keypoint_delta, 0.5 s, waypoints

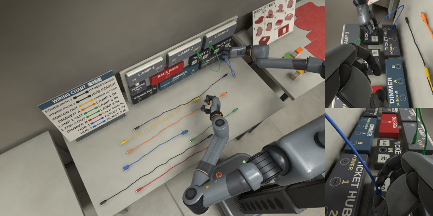R 391 1131 927, -49 57 66, -87 -23 -44, 7, tips 17 30 107, 25 62 109, 6 44 75, -13 40 66. L 234 1112 563, -57 62 55, -54 22 -81, 14, tips 18 -25 107, 26 -68 109, 6 -44 75, -13 -40 66. Base. Camera 1279, 0 90 43, 100 0 0

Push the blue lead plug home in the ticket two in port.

R500500500495498498504501503t501505498i500493498m500500499r500500499 L500500500498501496503499504t500500500i500499500m500500500r500500500
